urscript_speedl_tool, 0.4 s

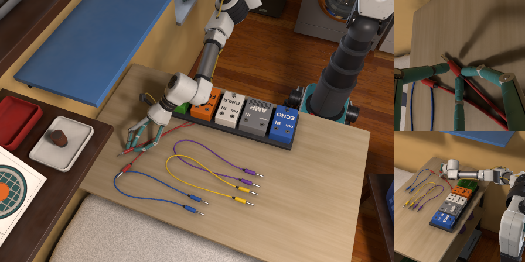R -249 1046 600, -62 70 -36, 60 72 35, 17, tips 0 -25 200, 9 5 201, -9 5 201. Base. Camera 1842, -2 84 53, 100 2 0

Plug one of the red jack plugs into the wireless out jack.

speedl(in_tool([0.001, -0.018, 0.020, 0.00, 0.00, 0.00]), a=5)
rq_move(251)
set_thumb([0.000, 0.000, 0.000])
set_index([0.002, -0.002, 0.001])
set_middle([-0.005, 0.000, 0.003])
set_base([0.000, 0.000, 0.000])
